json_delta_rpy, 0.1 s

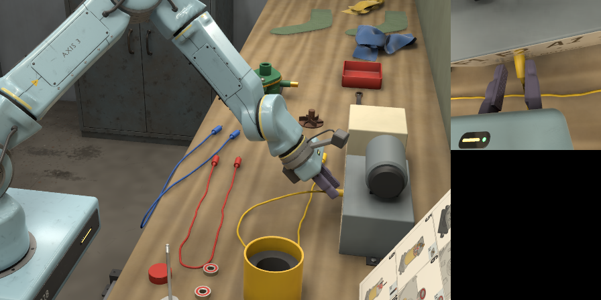R 638 260 912, 69 -1 -73, -1 -100 0, 26. Base. Camera 646 -799 1551, -18 87 -47, 98 20 0

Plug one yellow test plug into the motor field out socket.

{"arm": {"grip": 0.39}}
